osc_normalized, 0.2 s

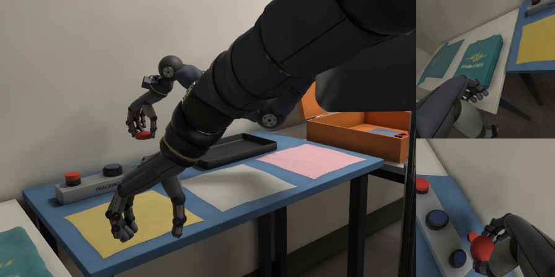R 632 -277 134, 2 0 -100, 97 -23 2, 47, tips 15 14 124, 22 76 125, 4 77 125, -13 68 122, -28 71 109. L 385 327 143, 0 0 -100, -100 0 0, 57, tips 15 -10 124, 21 -83 126, 4 -83 125, -13 -83 122, -28 -85 109. Base. Camera 163 877 441, 22 -94 -26, -98 -21 -6

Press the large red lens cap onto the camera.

[0.155, 0.211, 0.003, -0.002, -0.009, 0.129, 0.33, 0.000, 0.000, 0.000, 0.000, 0.000, 0.000, 0.000, 0.000, 0.000, 0.000, 0.000, 0.000, 0.000, 0.000, 0.000, 0.000, 0.000, 0.000, 0.000, 0.000, 0.000, -0.19, 0.000, 0.000, 0.000, 0.000, 0.000, 0.000, 0.000, 0.000, 0.000, 0.000, 0.000, 0.000, 0.000, 0.000, 0.000, 0.000, 0.000, 0.000]
